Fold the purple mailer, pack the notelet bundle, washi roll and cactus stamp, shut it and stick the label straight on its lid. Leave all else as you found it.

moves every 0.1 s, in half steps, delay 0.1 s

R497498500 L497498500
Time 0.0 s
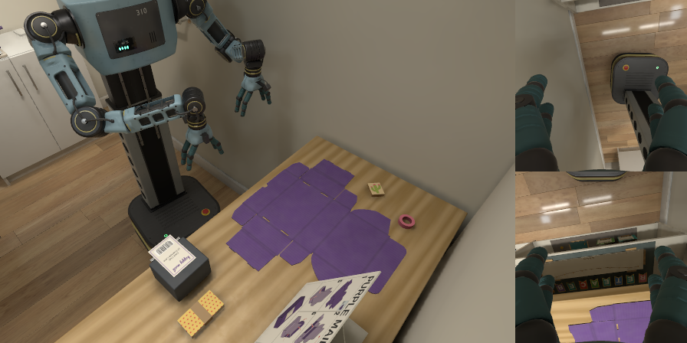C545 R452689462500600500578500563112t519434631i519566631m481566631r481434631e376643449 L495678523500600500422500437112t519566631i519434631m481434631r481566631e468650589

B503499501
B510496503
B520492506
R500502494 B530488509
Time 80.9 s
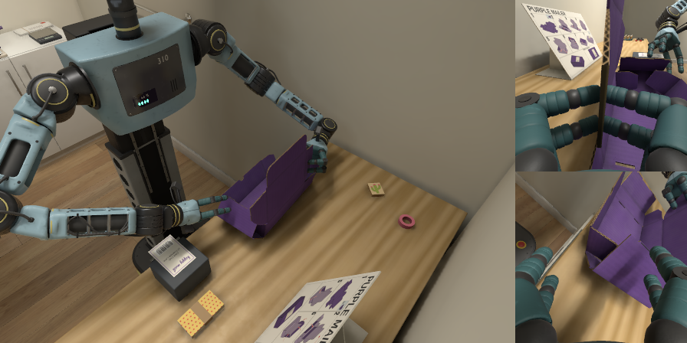C545 R464693405558557558579444477104t519440631i519560631m481560631r481439631e364631355 L538684440457503410410501543000t519507606i519494607m481493608r481506607e501653526

R509536502544570547500
R512528513534550531500
R518516523521526518500
R523504532512504505500
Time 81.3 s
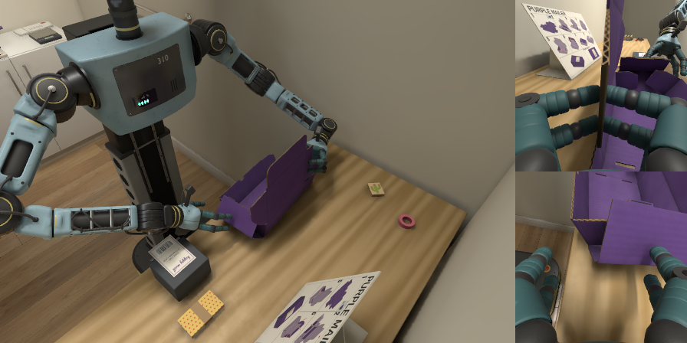C545 R465699404562562548573477436104t519440631i519560631m481560631r481439631e366632355 L538684440457503410410501543000t519507606i519494607m481493608r481506607e501653526

R524498536504492498500
R527496539502486494500
R531496541502484494500
R529496540502486494500t500512500i500487500m500487500r500512500
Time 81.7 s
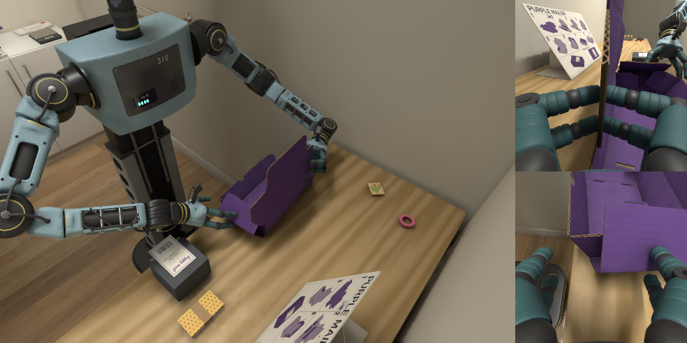C545 R469700409561560551573481434105t519440631i519561631m481560631r481439631e371635356 L538684439457503410410501543000t519507606i519494607m481493608r481506607e501653526

R524496536501488496500
R518498525500490497500t500512500i500488500m500488500r500512500
R511500515498492496500t500511493i500488495m500488492r500511495
R510502506497496495500t500510489i500487490m500489489r500512489
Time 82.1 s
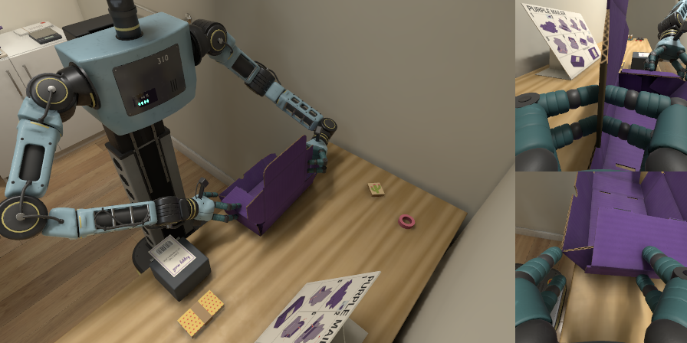C545 R473699415559558556577480440083t519452631i519551631m481549631r481450631e376638357 L538684440457503410410501543000t519507606i519494607m481493608r481506607e501653526

R510504501495498493500t500508499i500486501m500487500r500512501
R508504499495500493500t500514497i500475498m500477496r500524498
R508504499494500492500t500519494i500469493m500472491r500529493
R508508499495500493500t500515492i500473491m500478489r500523491 Li500510494m500512491
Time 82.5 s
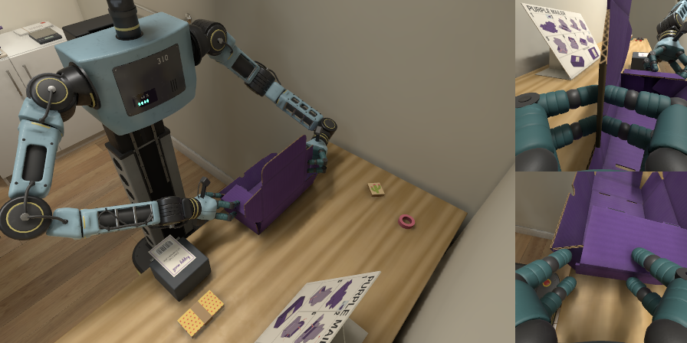C545 R475699415561557556577475442057t519465626i519538628m481534626r481466628e377638357 L538684440457503410410501543000t519507606i519494607m481493608r481506607e501653526

R508510499494500495500t500507496i500479493m500491494r500510494
R511510496494500495500t500506493i500489489m500499492r500499492e511500499
R511512496494500495500t500510485i500489481m500501488r500498485
R511510496494500495500t500508487i500494485m500504491r500496488
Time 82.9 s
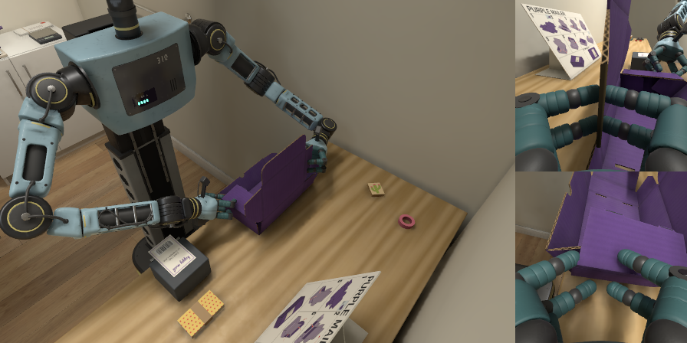C545 R476699415563555554576470442035t519473620i519523622m481514616r481487619e377639357 L538684440457503410410502543000t519507606i519494607m481493608r481506607e501653526

R510508498494500495500t500505492i500497490m500503495
R508504496495500493500t500508498i500495497m500496499r500503498
R507502498495500493500i500496500m500496501r500503500
R507502498495500493500t500505501i500498501r500502501
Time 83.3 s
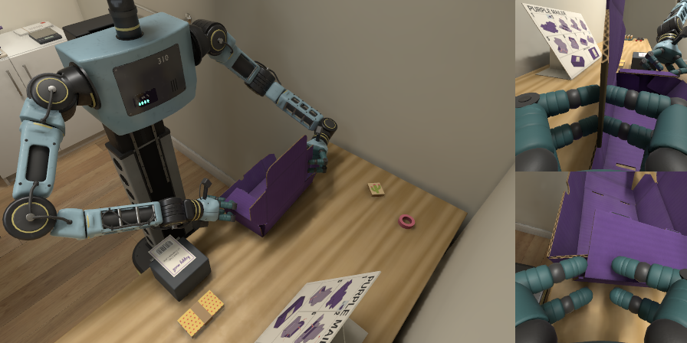C545 R478701414565555552575465443019t519482607i519517607m481516607r481484607e378639358 L538684440457503410410501543000t519507606i519494607m481493608r481506607e501653526

R507504498494500495500m500500501
R507504498i500500501r500499501
hold
Rt500501500m500501501
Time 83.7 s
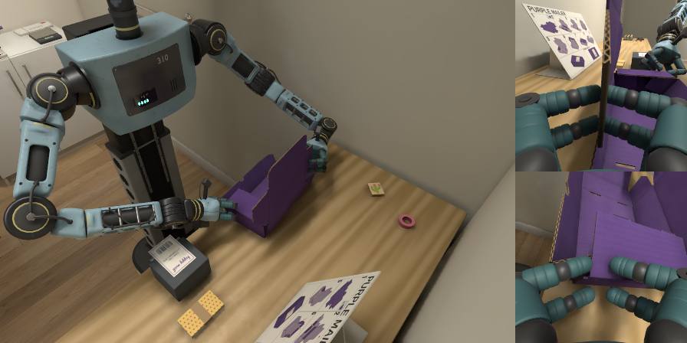C545 R479701414567554551573461445014t519485609i519515607m481513608r481486608e378640358 L538684440457503410410501543000t519507606i519494607m481493608r481506607e501653526

R503504500r500499500
hold
hold
hold
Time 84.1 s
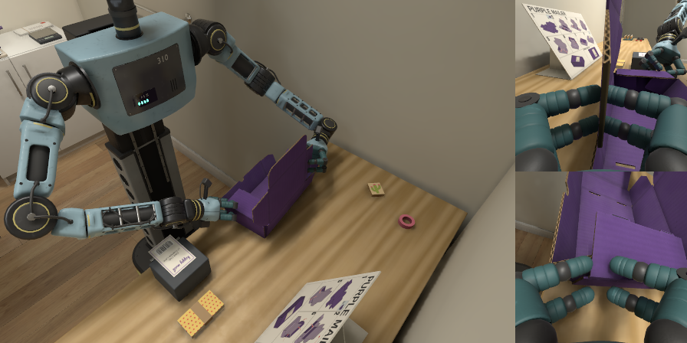C545 R479701414567554551573460445014t519485609i519515607m481513609r481485608e379640358 L538684440457503410410501543000t519507606i519494607m481493608r481506607e501653526

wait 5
R500500500499500502500i500501501m500501500 L498506499
R498496499496500502500t500498500i500502501m500503500r500498500
R502494501495500503500t500495501i500504502m500506501r500496501 L497508500
R505492504495498503500t500494500i500506501m500507500r500494500
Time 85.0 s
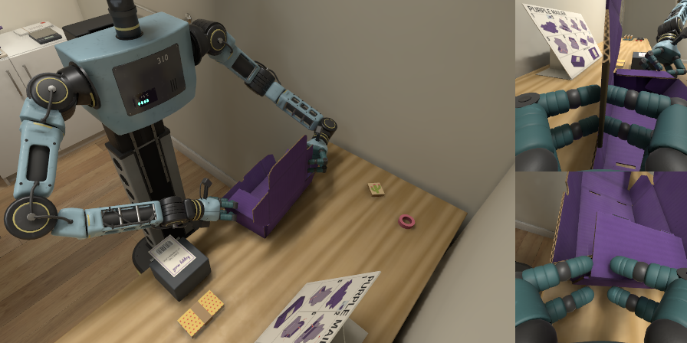C545 R479701414567555550574460445015t519485609i519516608m481514609r481484608e378640358 L538684440457503410410501543000t519507606i519494607m481493608r481506607e501653526

R506492505493498505500t500492500i500506501m500507500r500494500
R508492506492498504500t500493500i500505500m500508500r500495500
R509492508492498504500t500494501i500504501m500508501r500495501
R509492508493498502500t500495502i500504502m500509502r500496502
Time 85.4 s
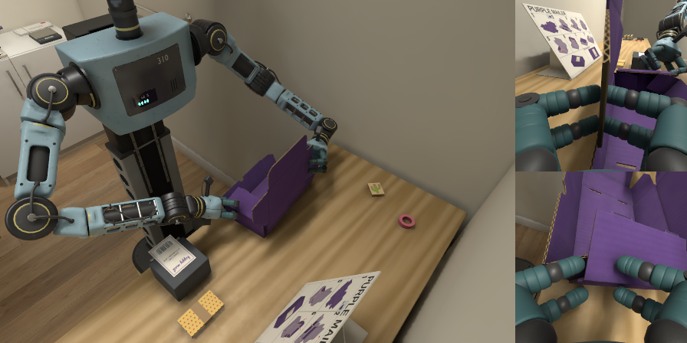C545 R480699414565558549575460447029t519477609i519522609m481521608r481478609e379640358 L538684440457503410410502543000t519507606i519494607m481493608r481506607e501653526

R508492506493498502500t500496502
R506492505493498502500t500495503i500504502m500508504r500497502
R503492503492498504500t500495503m500508504
R503492500492498504500t500493504i500504503m500511505r500495503
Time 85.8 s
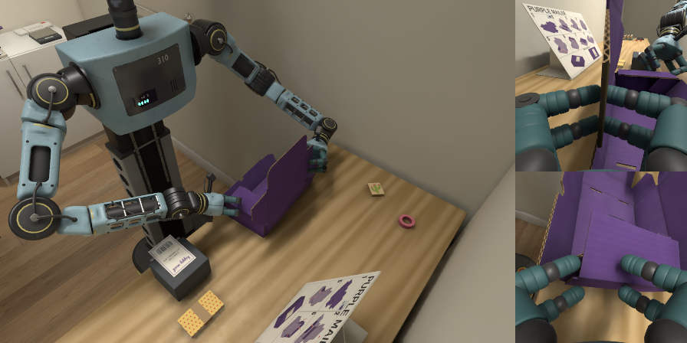C545 R481698415564561547576459450037t519473611i519526611m481526610r481474611e380641359 L538684440457503410410502543000t519507606i519494607m481493608r481506607e501653526

R503494497492498504500t500493504m500510504r500496503
R503494497493498502500t500490505i500507505m500514505r500493505
R503492497493498502500t500490504m500514505
R504492495493498505500t500488506i500508506m500516506r500492506
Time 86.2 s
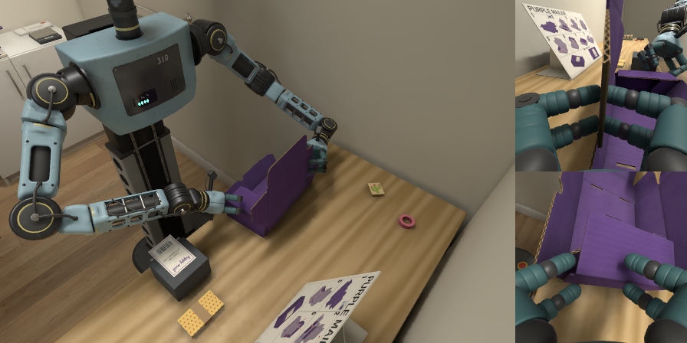C545 R482697415562564545577458452047t519467616i519530614m481532616r481470614e381641358 L538684440457503410410502543000t519507606i519494607m481493608r481506607e501653526

R504490495493498505500t500489504m500514504
R505490494493498505500t500490506i500506507m500514506r500494507
R502490494492498504500t500493506m500511506
R502490494493498502500t500495508i500505509m500500507r500495510
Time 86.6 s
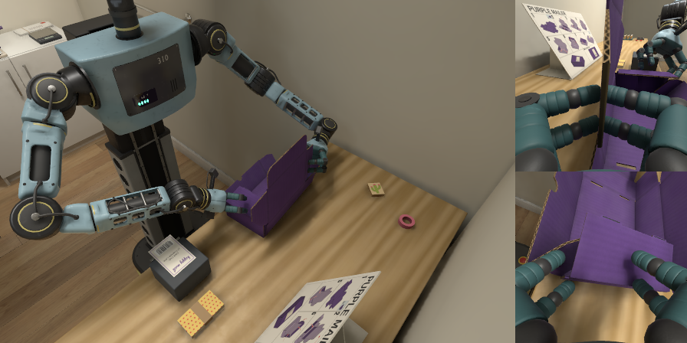C545 R482696414560567543579458455068t519455623i519538621m481546623r481461621e382640358 L538684440457503410410502543000t519507606i519494607m481493608r481506607e501653526

R500490494t500502505m500493505r500496509
R501490493497498500500t500502505i500504506m500494504r500495509
R501488493t500503502r500496505
R501488493t500503502i500502502r500497504
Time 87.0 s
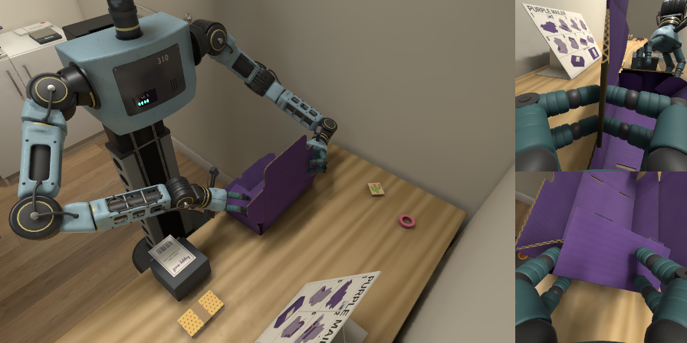C545 R482694413559569542580458457076t519451630i519544629m481546630r481455631e383639357 L538684440457503410410502543000t519507606i519494607m481493608r481506607e501653526

Rt500501500i500497500m500496500r500497500
Rt500506500i500487499m500487500r500508499
Rt500514499i500476497m500476498r500521497
Rt500521499i500468494m500468494r500533495
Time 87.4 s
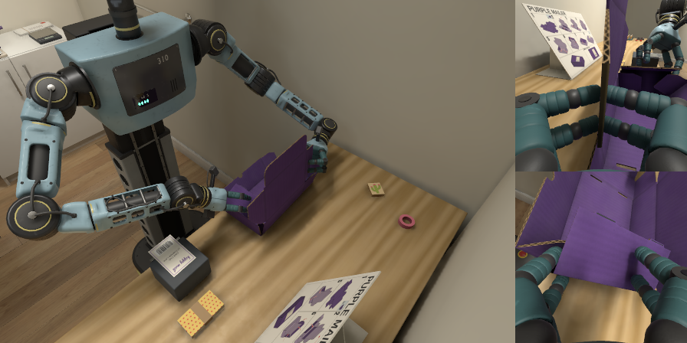C545 R482693412559569542580457458073t519453632i519542630m481542631r481453633e383638357 L538684440457503410410502543000t519507606i519494607m481493608r481506607e501653526

Rt500513499i500482497m500480496r500520497
Rt500507499i500497491m500489489r500509498
Rt500500499i500510494m500495491r500500499 Lt500493495m500512490
Rt500497500i500513496m500500493r500495500
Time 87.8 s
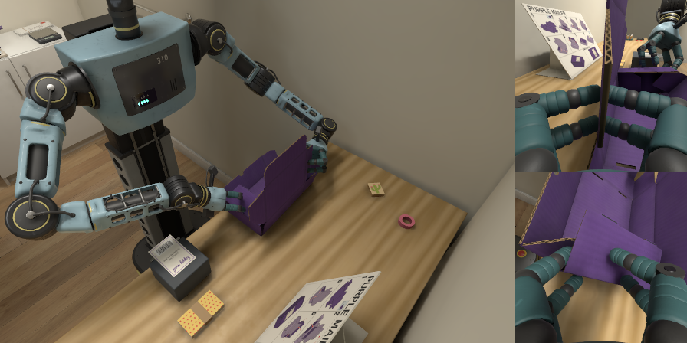C545 R482692411559569541580457458036t519465631i519517625m481530628r481470631e382638357 L538684440457503410410502543000t519507606i519494607m481493608r481505607e501653526

Rt500492501i500516503m500509502r500490502
R499500504t500482502i500526509m500524509r500479502
R495498503t500477500i500535509m500534509r500470500
R492496504t500482500i500526506m500526506
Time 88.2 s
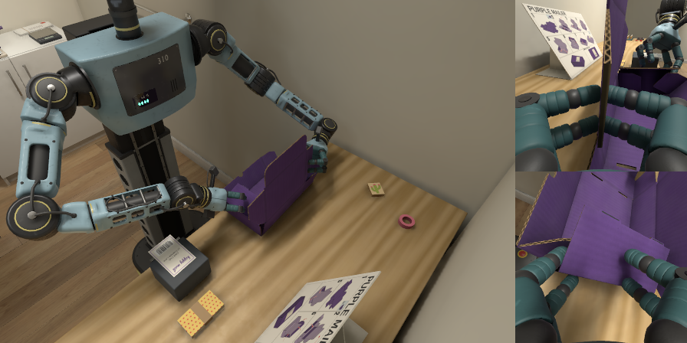C545 R482693412559569542580457458065t519455632i519536626m481536626r481461633e383638357 L538684440457503410410502543000t519507607i519494607m481493608r481505607e501653526

R489496501t500486498i500515502m500516501r500478496
R487496500i500509500m500509500r500484496
R486496498t500497499m500505499r500488496
R486494498
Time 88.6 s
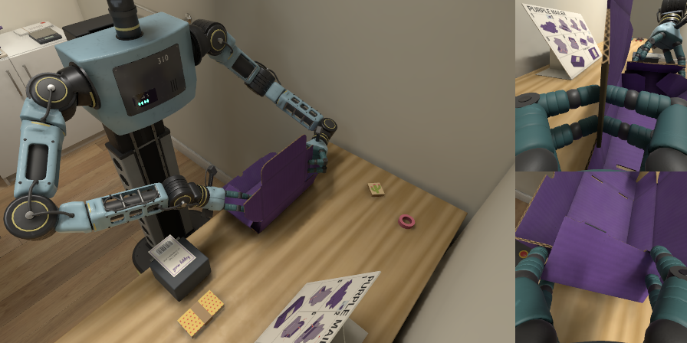C545 R481692412559569542580457457112t519434631i519563632m481563632r481432630e381638356 L538684440457503410410502543000t519507607i519494607m481493608r481505607e501653526

R485494496t500501500r500503501
R484494494r500507503
R481494492 L497504500499500502500
R479492490 L499500502497500503500
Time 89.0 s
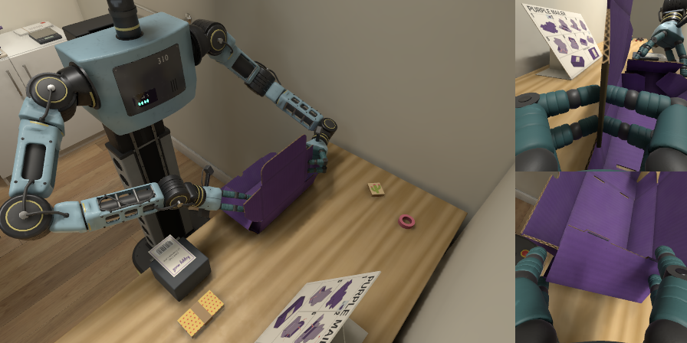C545 R479691411559569542580457457112t519434631i519566632m481566631r481429629e379637356 L538684440457503410410501543000t519507607i519494607m481493608r481505607e501653526

R476490488 L504500495501500511500
R473490485 L513502488509500521500
R473490482r500501500 L528504476520500532500
R476492479 L538510467531500541500
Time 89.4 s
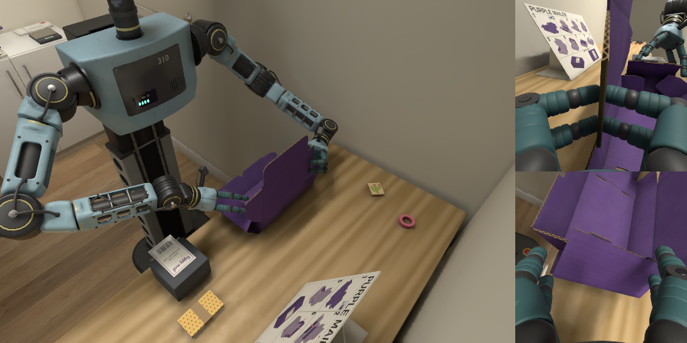C545 R475690409559569542580457457112t519434631i519566632m481566631r481433631e375634355 L539684439457501410410497543000t519507607i519494608m481493607r481505607e502653524

R477494475 L542512465533500541500
R478494474 L537514468532500537500t500493495i500509494m500510492r500488487
R476494472 L525512479522500524500t500497498i500504498m500505497r500494495
R478494474t500503500i500496499m500496500r500504500 L512506489512498513500t500501500i500499500m500499500r500501500
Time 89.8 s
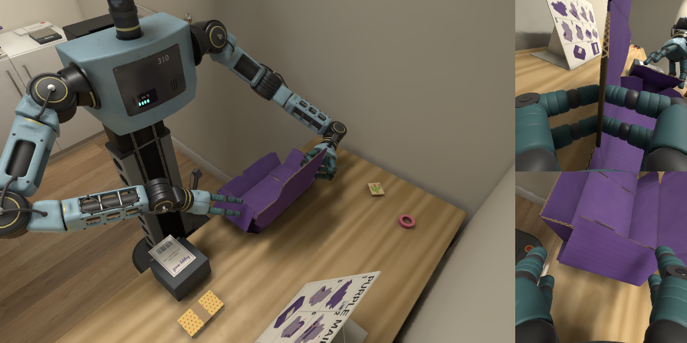C545 R471689405559569542580458457112t519434631i519566632m481566631r481434631e370631354 L545686434456507411413471541000t519507607i519494608m481493607r481505607e508651516

R480496478t500513500i500488499m500488500r500512500 Lt500503500i500497500m500497500r500503500
R484498481m500488500r500512500 Lt500500499i500500499m500500499r500500499
R488500490502502501500t500512500i500489500m500488500r500511500 L500500503t500501499i500499499m500499499r500501499
R491502498503506503500t500512499i500488500m500489500r500511500 L502500504501494498500t500507500i500492500m500493500r500508500
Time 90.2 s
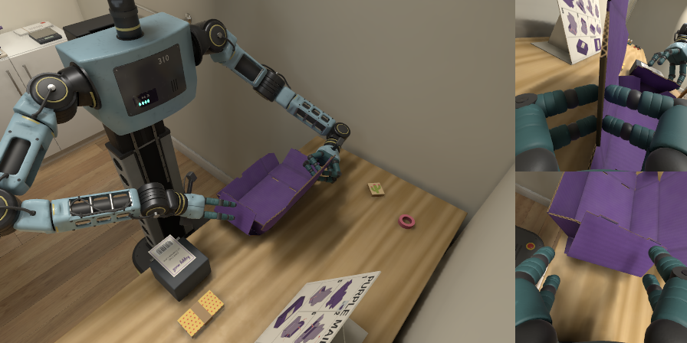C545 R468688401559569542580457457096t519445631i519557631m481556631r481443631e367629353 L547687432456509411415464539002t519510607i519492608m481490607r481508608e509650513

R489506507509512505500t500512494i500488497m500488496r500511498 L511500517507480495500t500515501i500483500m500484501r500517501
R487510512513516506500t500511489i500488492m500489491r500511493 L521498534511464491500t500512502i500485501m500487502
R482514519515522507500i500494494m500494494r500509491 L530496549515450489500i500491501m500493501r500509501e460486613
R479518522518524507500i500495492m500495492r500506491 L533494560516444487500t500503501i500496501m500496501r500504501
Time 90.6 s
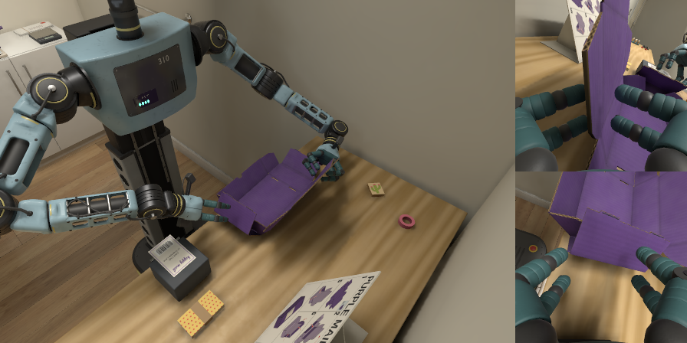C545 R467689401560569541578461452068t519459625i519543629m481543628r481456629e365629354 L549687434464513408411465530026t519522608i519480608m481479608r481521608e507651519

R478520523519526508500t500502500i500495499m500495499r500504500 L516488565516450487500t500504502i500496502m500496502r500503502
R478522520521526510500t500500499i500498496m500498496r500500498 L491480566512458489500t500502501i500498501m500497501
R479522519519526508500r500500497 L474472556509480484500t500513511i500488510m500488510r500512510e452464588
R482522519516524509500t500499499 L464468543508504475500t500512510i500488510m500488510r500512510e473466561
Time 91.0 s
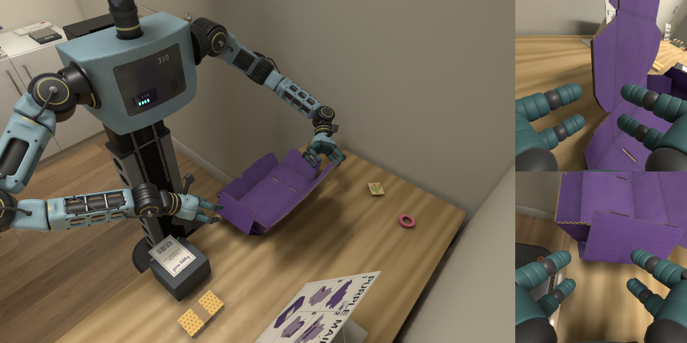C545 R464692405562567540572470438059t519463621i519538623m481537623r481462624e362631356 L553686444492523403405470501035t519526610i519475610m481475610r481525610e499646539

R485520518513518506500m500501499e492514509 L466468529512536461500i500489508m500489508r500511508
R490518515509512505500 L472470518517564446500
R494518510 L475472511520590433500r500502501
R495518509 L479472506522606424500
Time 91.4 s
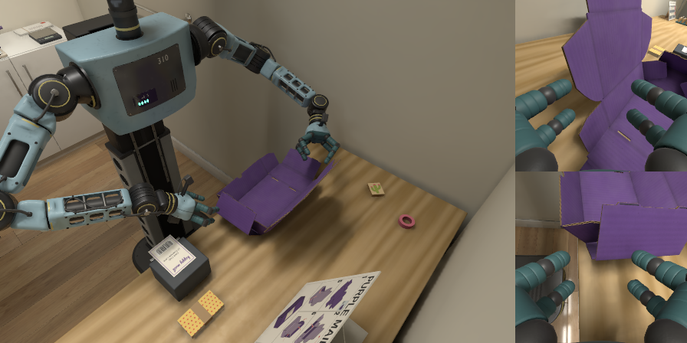C545 R462695408564567538566479428060t519462620i519538620m481538620r481462620e360634358 L548682450486531406401488510059t519537620i519463620m481463619r481537620e498640546

R495516509 L479476506524614421500
R495514509 L478478505526612423500
R496514507 L473484504525604427500
R499512507 L467490499525596430500
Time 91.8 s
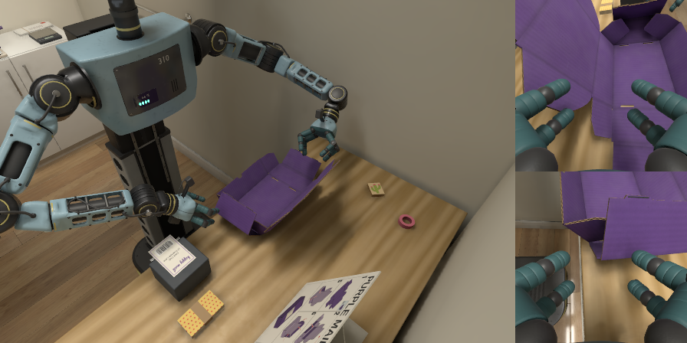C545 R461698409564567538565480427060t519462620i519538620m481538620r481462620e360635359 L544679451455554429426522564060t519538620i519462620m481462620r481538620e510635537

R499512507 L455502488525594427500
R500510506 L441512477524600421500
L429522464524606416500
L421530454524608413500
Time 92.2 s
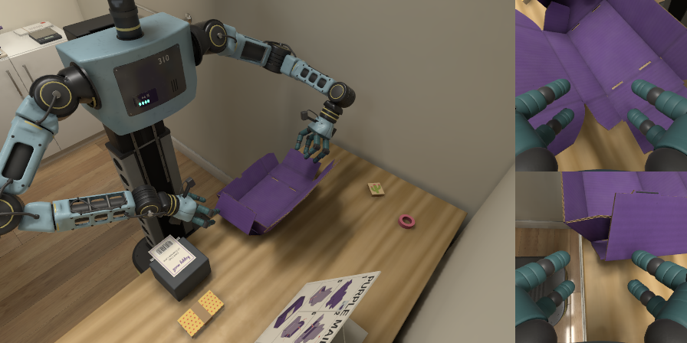C545 R462700410564567538565480427060t519462620i519538620m481538620r481462620e361637359 L537679450454581465482530594060t519538620i519462620m481462620r481538620e516633530

L420538449521600419500
L424544447517588428500
L436550452511564447500
L448554456507540464500
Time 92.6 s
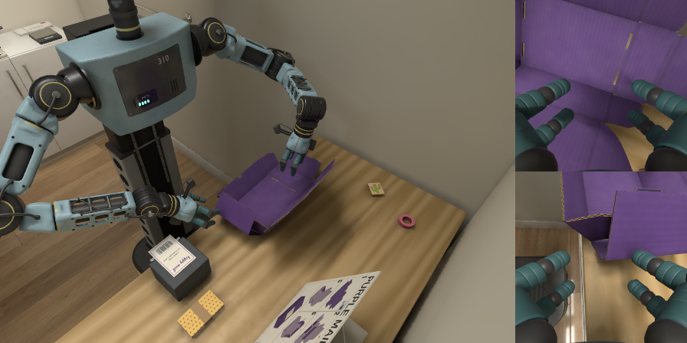C545 R462701410564567538565480427060t519462620i519538620m481538620r481462620e361637359 L525686443485599495547512588060t519538620i519462620m481462620r481538620e518636521

L460564464503520481500
L469572469
L477582478
L486586486
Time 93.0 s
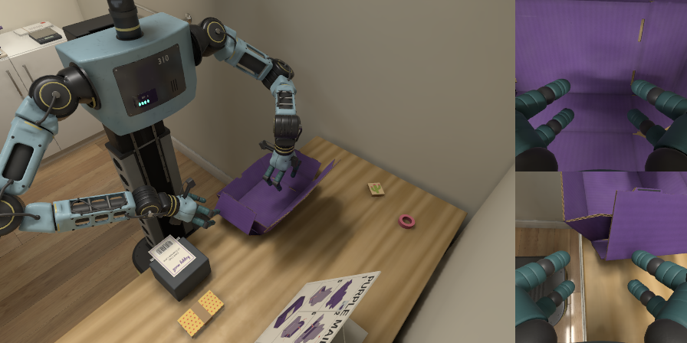C545 R462701410564567538565480427060t519462620i519538620m481538620r481462620e361637359 L519696437500600500563500578060t519538620i519462620m481462620r481538620e516642513

L492584494500500500500
L496578499
L497564500
L497552503
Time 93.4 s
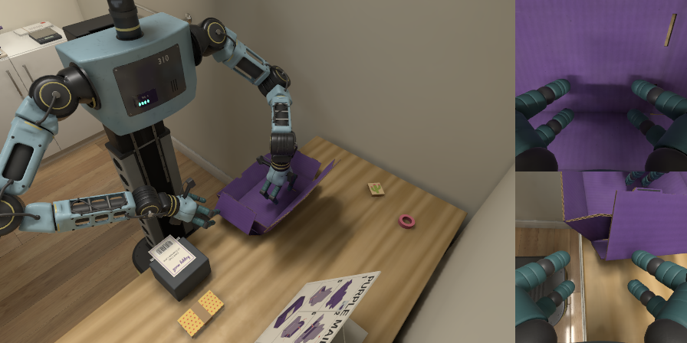C545 R462701410564567538565480427060t519462620i519538620m481538620r481462620e361637359 L517710434500600500563500577060t519538620i519462620m481462620r481538620e513647510

L497534503
L500520503
L500520503
Lm500500501
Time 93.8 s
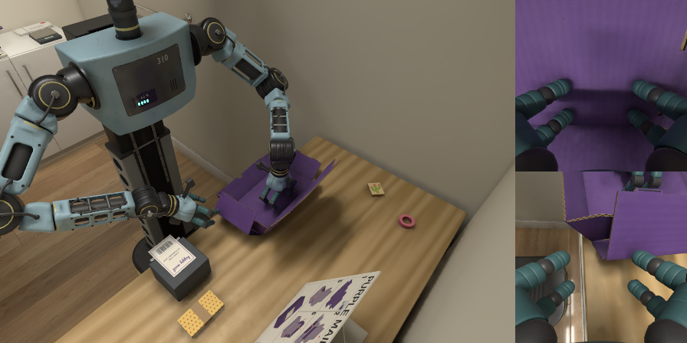C545 R461701410564567538565480427060t519462620i519538620m481538620r481462620e361637359 L517715434500600500563500577060t519538620i519462619m481462620r481538620e512648510

Lt500500501i500500501r500500501
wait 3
Li500500502
R506500502 Lt500500502
R507500501 Lm500500502r500500502
hold
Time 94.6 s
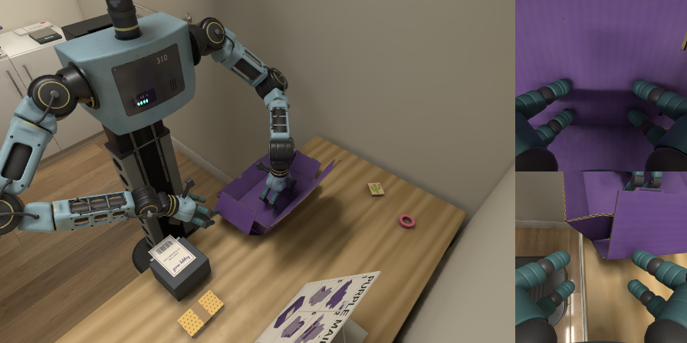C545 R461701410564567538565480427060t519462620i519538620m481538620r481462620e361637359 L517715434500600500563500577060t519538620i519462619m481462620r481538620e512648509

Li500499502
hold
Lm500499501r500499501
hold
R503500503
R507500511496498499500
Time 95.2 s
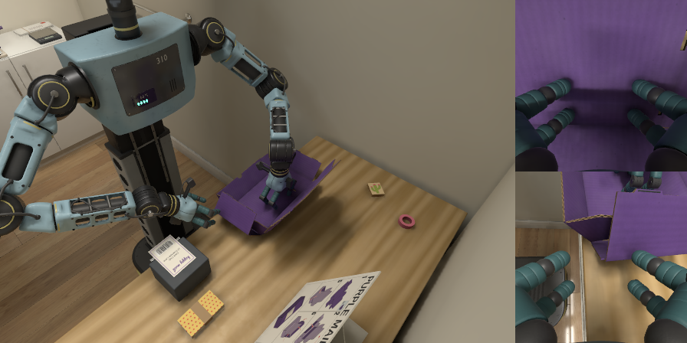C545 R462701410564567538565479427060t519462620i519538620m481538620r481462620e362637359 L517715434500600500563500577059t519538620i519462620m481462620r481538620e512648509

R510500522490494497500
R516500534484492494500
R516500543481490495500 Li500498501
R521500549478488492500
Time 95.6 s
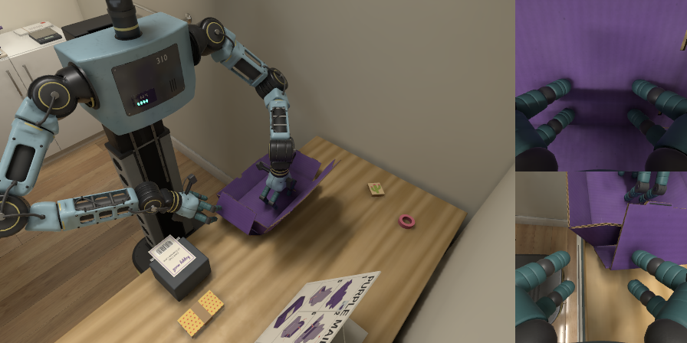C545 R463701414564567536567474430060t519462620i519538620m481538620r481462620e363640361 L517715434500600500563500577059t519538620i519462620m481462620r481538620e512648509

R524500552475486492500
R527500554472486492500 Lr500499500
R527500552474486494500
R525502539481488492500i500497499
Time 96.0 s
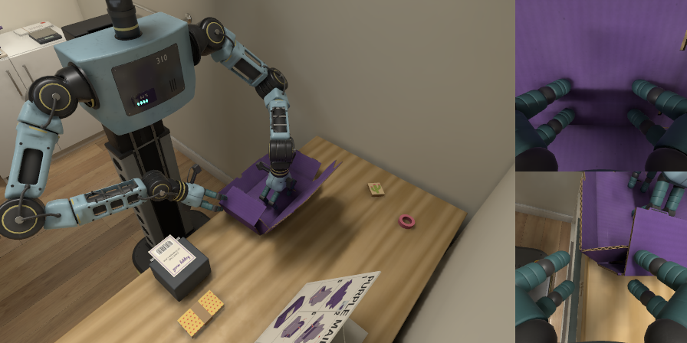C545 R467700422565569532570462440063t519462620i519541621m481538620r481462620e367646364 L517715434500600500563500577059t519538620i519462620m481462620r481538620e512648509

R523502522489490491500i500496499 Lm500498500
R527500502498490490500i500496499
R534500484505490488500
R540498474510490488500 Lm500499501
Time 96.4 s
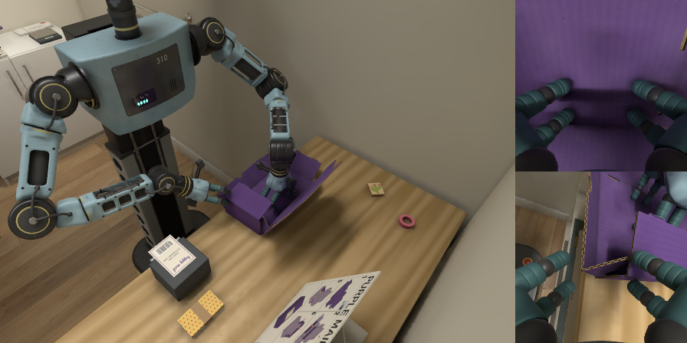C545 R470701425567568531571455446059t519462620i519537620m481537620r481462620e371650367 L517715434500600500563500577060t519538620i519462620m481462620r481538620e512648509

R543498468512490486500
R543498468512490486500i500501500
R540498468509490486500 Lt500501500
R533496476503490490500m500502500
